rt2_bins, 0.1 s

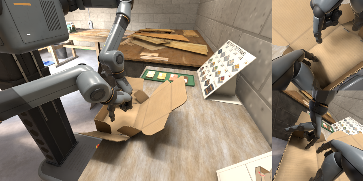R 457 -68 77, 0 7 -100, 41 91 7, 54, tips 17 1 124, 28 99 125, 6 44 75, -13 40 67. L 400 48 41, -43 -2 -90, -90 -3 43, 71, tips 17 15 121, 29 -102 125, 6 -44 75, -13 -40 67. Base. Camera 632 -460 454, -22 82 -53, 96 26 0

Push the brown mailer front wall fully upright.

0 126 120 139 136 131 117 123 128 126 127 128 127 128 128 128 128 128 128 128 128 128 128 128 128 128 103 128 128 128 128 127 128 128 128 128 128 128 128 128 128 128
